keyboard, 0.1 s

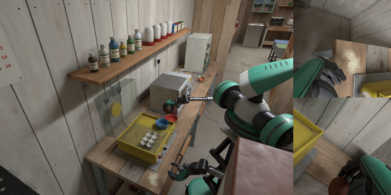R 168 899 1251, -24 96 13, -84 -27 47, 36, tips 15 18 124, 21 70 126, 4 69 125, -12 63 122, -27 66 109. L 138 927 675, -53 33 78, 33 -76 55, 34, tips 15 -22 124, 21 -72 125, 4 -71 125, -13 -72 122, -28 -74 110. Camera 1882, -1 52 86, 100 2 0

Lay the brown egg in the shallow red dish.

R> d11 f8 w4 x15
